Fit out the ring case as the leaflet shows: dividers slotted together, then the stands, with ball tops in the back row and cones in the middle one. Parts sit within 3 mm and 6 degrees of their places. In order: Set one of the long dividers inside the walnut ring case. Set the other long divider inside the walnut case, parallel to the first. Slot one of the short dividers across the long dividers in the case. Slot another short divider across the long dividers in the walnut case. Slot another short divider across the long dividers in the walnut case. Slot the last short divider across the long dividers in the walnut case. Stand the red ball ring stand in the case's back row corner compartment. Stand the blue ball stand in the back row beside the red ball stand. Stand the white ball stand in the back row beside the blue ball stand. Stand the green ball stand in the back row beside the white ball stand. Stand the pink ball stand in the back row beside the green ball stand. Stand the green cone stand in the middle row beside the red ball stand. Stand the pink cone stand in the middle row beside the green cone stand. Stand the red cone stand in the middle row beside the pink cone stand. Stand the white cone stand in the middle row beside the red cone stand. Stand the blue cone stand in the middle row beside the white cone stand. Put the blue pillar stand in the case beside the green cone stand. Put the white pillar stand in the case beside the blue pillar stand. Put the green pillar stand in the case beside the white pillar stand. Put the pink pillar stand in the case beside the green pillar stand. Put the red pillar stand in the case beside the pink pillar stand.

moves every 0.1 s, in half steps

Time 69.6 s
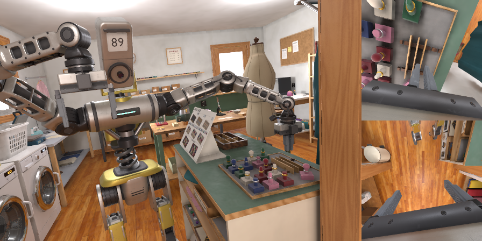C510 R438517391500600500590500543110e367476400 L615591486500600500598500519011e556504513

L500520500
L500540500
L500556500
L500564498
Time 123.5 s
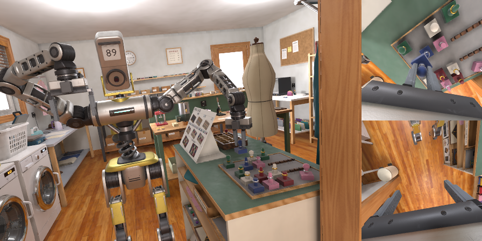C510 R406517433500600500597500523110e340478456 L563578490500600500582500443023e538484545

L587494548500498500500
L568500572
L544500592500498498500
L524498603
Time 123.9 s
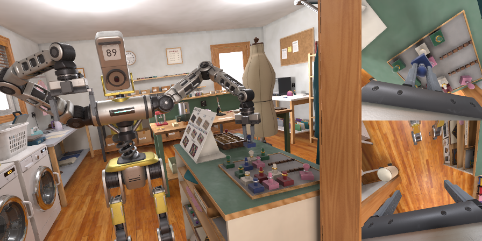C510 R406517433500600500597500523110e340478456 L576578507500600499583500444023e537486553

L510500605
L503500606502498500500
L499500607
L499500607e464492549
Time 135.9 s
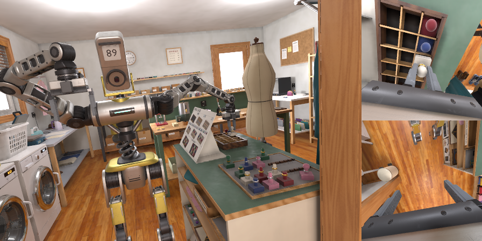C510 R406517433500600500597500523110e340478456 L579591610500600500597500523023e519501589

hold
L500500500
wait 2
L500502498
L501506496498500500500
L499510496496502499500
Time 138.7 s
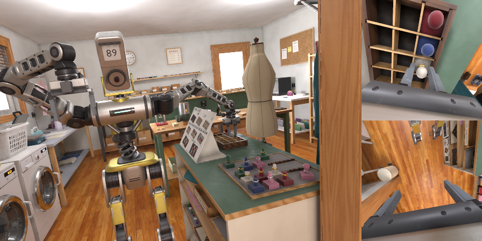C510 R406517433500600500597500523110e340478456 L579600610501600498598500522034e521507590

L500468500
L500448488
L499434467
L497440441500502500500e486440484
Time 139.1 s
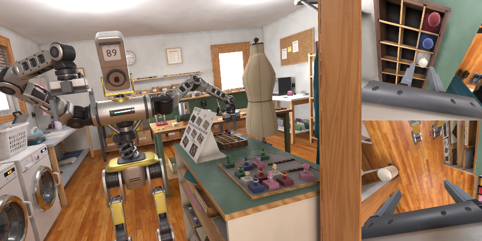C510 R406517433500600500597500523110e340478456 L579590606501600499598500522034e519498589

L496464412500504500500e491448480
L496486398500506502500
L497498394500508502500
L495502394500508500500
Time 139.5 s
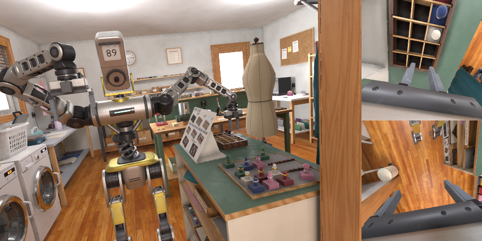C510 R406517433500600500597500523110e340478456 L578585585500600499598500517034e519488582

L495500394500508500500
L495500394498508500500e518480466
L497500394498508500500e518486466
L496500396500508500500e522488461
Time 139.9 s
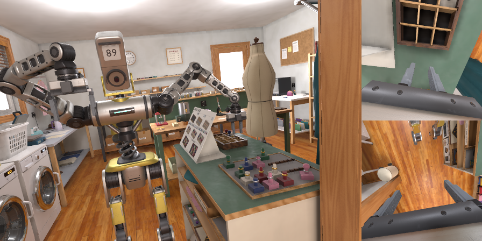C510 R406517433500600500597500523110e340478456 L577585562500600499599500511034e523483574

L495500394500508500500e525490459
L495500394500508500500
L494500396500508500500
L494500396500508500500
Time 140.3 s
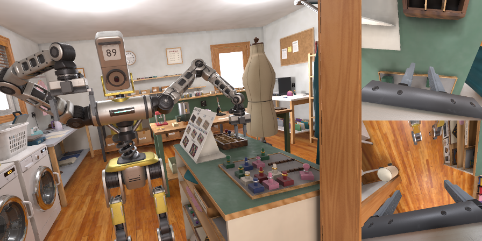C510 R406517433500600500597500523110e340478456 L575585538500600500600500505034e529480563

L493500394500508500500
L484502396498510502500e524510461
L471500400498508502500e520508467
L451500413500508500500e510496465
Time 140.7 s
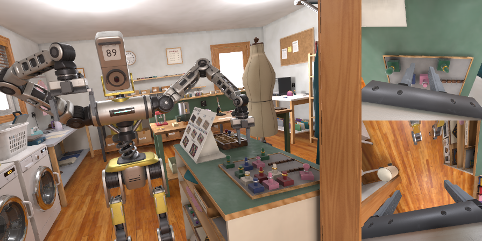C510 R406517433500600500597500523110e340478456 L572585515500600500600500499034e534482554

L430500430500508498500
L415502450500506500500
L408508467500504500500
L424518482
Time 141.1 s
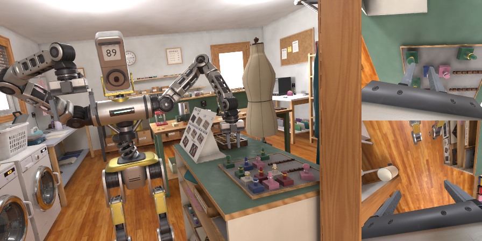C510 R406517433500600500597500523110e340478456 L554586503501600501600499494034e532476545

L457528491
L483528495
hold
hold
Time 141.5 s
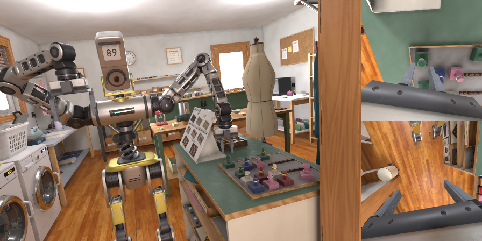C510 R406517433500600500597500523110e340478456 L548591502500600500600500494034e533476540

hold
hold
hold
L500512502500502500500
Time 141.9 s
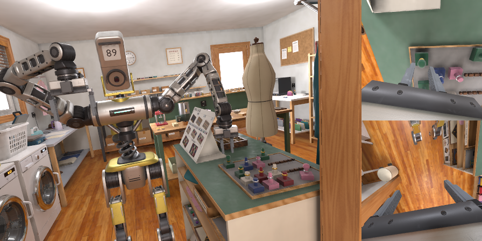C510 R406517433500600500597500523110e340478456 L548591502500600500600500494034e533476540

L500526502500504500500e515518496
L500536500500504500500e520524489
L500542500e519524481
L500532500e514516478
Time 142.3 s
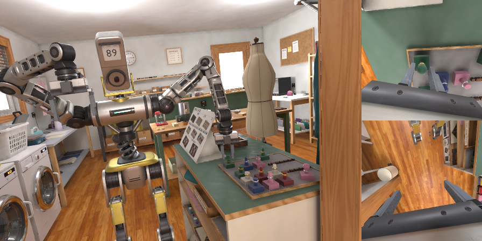C510 R406517433500600500597500523110e340478456 L547599502500600500600500492034e537481537

L500520500e507506479
Le502502486
L500502500
hold
L500500500
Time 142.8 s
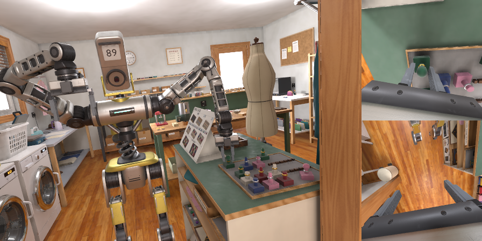C510 R406517433500600500597500523110e340478456 L547601502500600500600500492034e538482535

L500500500500500500466
hold
hold
hold
L500496500
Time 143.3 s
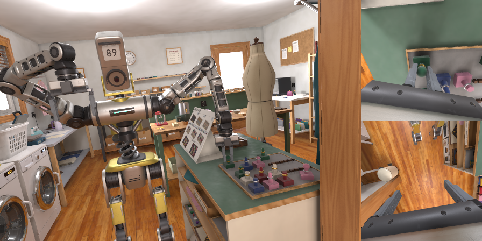C510 R406517433500600500597500523110e340478456 L548601502500600500600500492023e538482535

L500480500
L502458500
L504430501
L514412504
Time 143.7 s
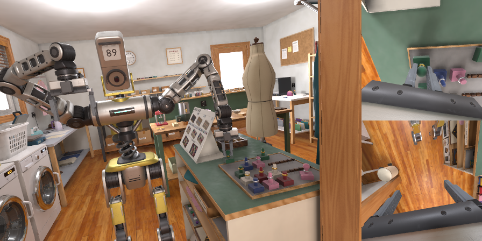C510 R406517433500600500597500523110e340478456 L548591502501600500600499492023e533476540

L541420511
L570442519
L588472530
L590492543
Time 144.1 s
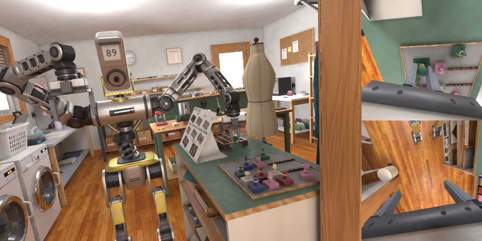C510 R406517433500600500597500523110e340478456 L562578506500600500600500492023e530476551

L575498565500498500500
L555500584
L535500597500498498500
L522500603e478502549
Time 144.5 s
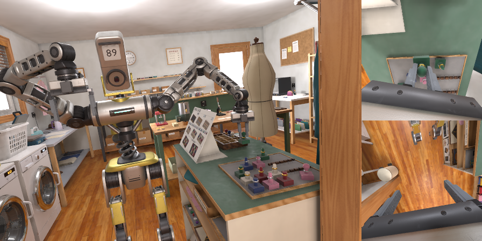C510 R406517433500600500597500523110e340478456 L575578524500600500600500493023e530479559

L514500603500498498500e474504549
L512500605e475504545
L510498605502498500500e475506543
L510498605
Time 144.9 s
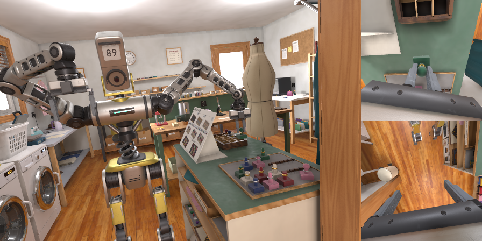C510 R406517433500600500597500523110e340478456 L578578547500600500600500494023e524480570

L508500605502498500500
L508500605500498500500
L510500605500498500500
L510500605
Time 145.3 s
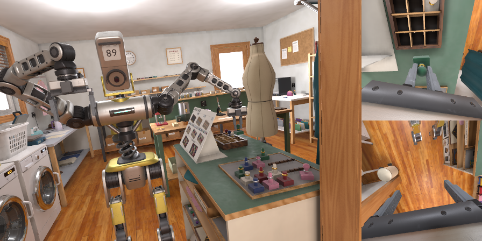C510 R406517433500600500597500523110e340478456 L580578570500600499600500495023e520483578

L510504605502498500500e488530535
L508512601e492538535
L506532588
L507552572
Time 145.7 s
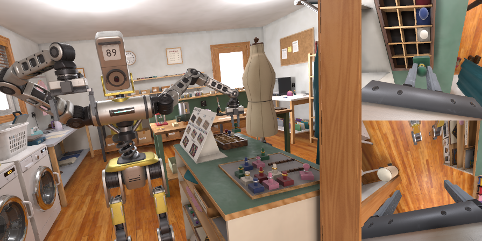C510 R406517433500600500597500523110e340478456 L581582592500600499600500496023e519492586

L506554541
L502542512
L500522500
hold
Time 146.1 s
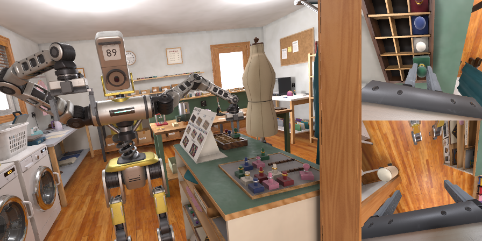C510 R406517433500600500597500523110e340478456 L582591598500600500600500496023e521499587

L500502500
hold
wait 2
L500500500
L500504500
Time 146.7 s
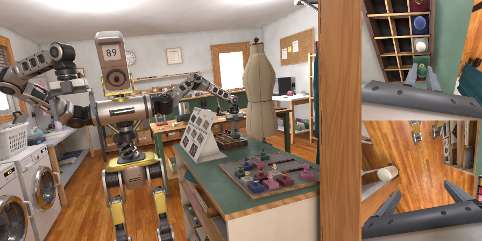C510 R406517433500600500597500523110e340478456 L582591598500600500600500496023e521499587

L502510500
L502512500
L500510500
L498510500
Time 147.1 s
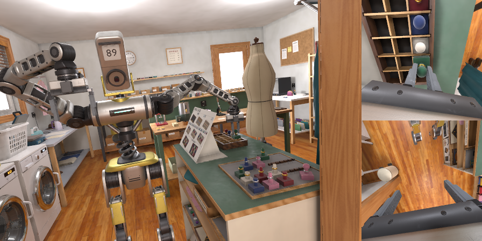C510 R406517433500600500597500523110e340478456 L582593598500600500600500496023e522500587

L500512500
L500512500
L500510500
L500510500
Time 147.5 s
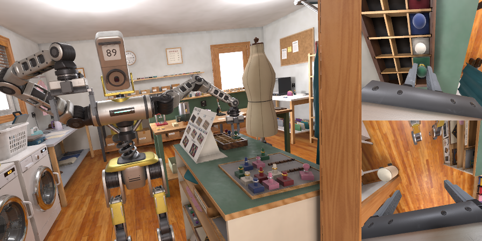C510 R406517433500600500597500523110e340478456 L582596598500600500600500496023e523501587

L500510500
L500510500
L500510500
L500510500
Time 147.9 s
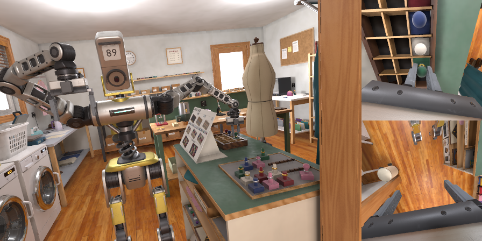C510 R406517433500600500597500523110e340478456 L582598598500600500600500496023e524503587

L500508500
L500508500
hold
L500502500
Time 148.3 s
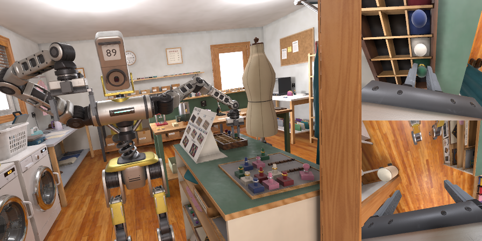C510 R406517433500600500597500523110e340478456 L582600598500600500600500496023e524504587

L500502500498500500500
hold
L500502500500500500500
L500502500500500500511
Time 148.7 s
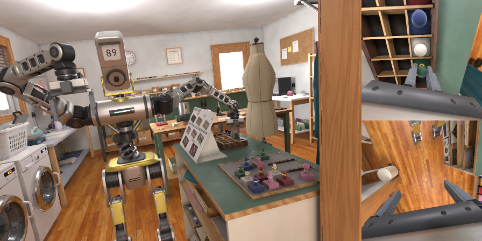C510 R406517433500600500597500523110e340478456 L582600598500600500600500496023e524504587

hold
hold
hold
L500490500
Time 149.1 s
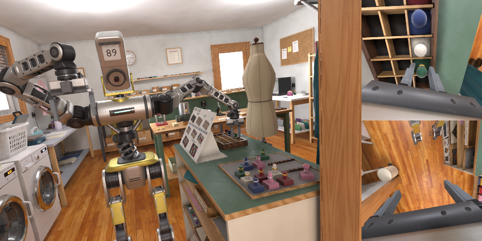C510 R406517433500600500597500523110e340478456 L582600598500600499600500496034e524504587

L500474500
L500450500
L500426500e478462500
L500424500e478464500
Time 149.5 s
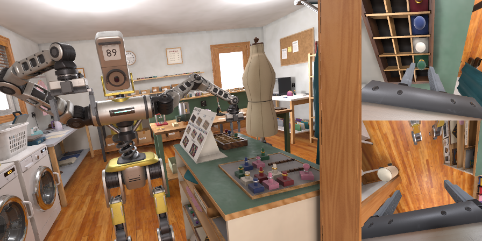C510 R406517433500600500597500523110e340478456 L582589598500600500600500496034e521498587

L500442500e484472499
L500468500
L500490500
L500498500
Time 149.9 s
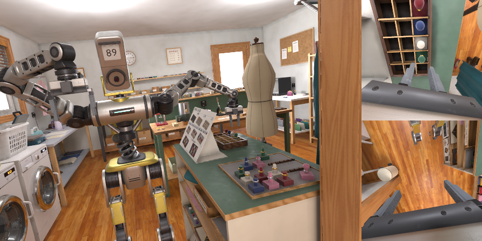C510 R406517433500600500597500523110e340477456 L582581598500600500600500496034e518494587

hold
hold
B504500500
B515500500
B529500500
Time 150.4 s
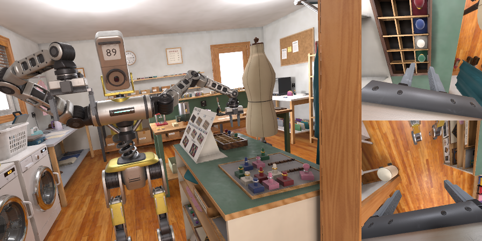C510 R407517431500600500597500523110e340477454 L583581596500600499600500496034e519494584

B542500500
B552500499
B556500499
B553500500
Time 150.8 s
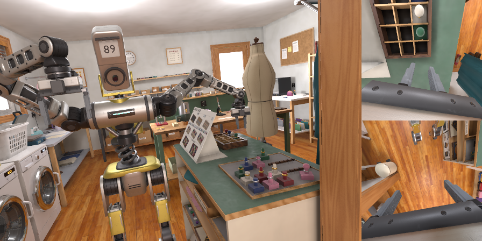C510 R412517409500600500597500523110e345477433 L588581574500600499600500496034e524494563

B546500500
B535500500
B521500500
B507500500
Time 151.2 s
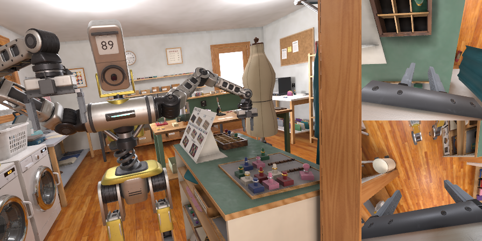C510 R416518393500600500597500523110e349477417 L592581558500600500600500496034e528494547

hold
hold
hold
hold
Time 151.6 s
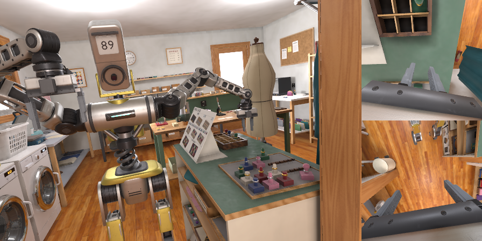C510 R415517394500600500597500523110e349477417 L592581558500600500600500496034e528494548

hold
hold
L506500477
L512502449
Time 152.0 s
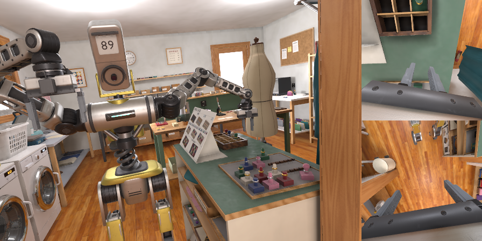C510 R415517394500600500597500523110e349477417 L592581556500600499600500496034e528493547

L516504424498498500500
L521504406496494501500
L524504401496494501500
L522504400494494499500e527498472
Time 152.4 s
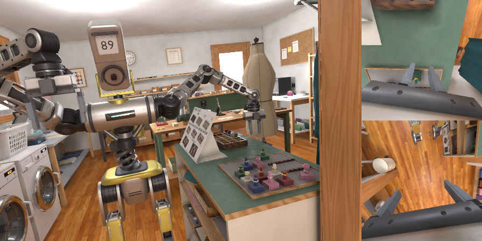C510 R415517393500600500597500523110e349477417 L596582537500600498600500499034e534491540

L522504400494494499500e526504474
L524502401494494499500e529506470
L522504398494492501500
L522504400494492499500
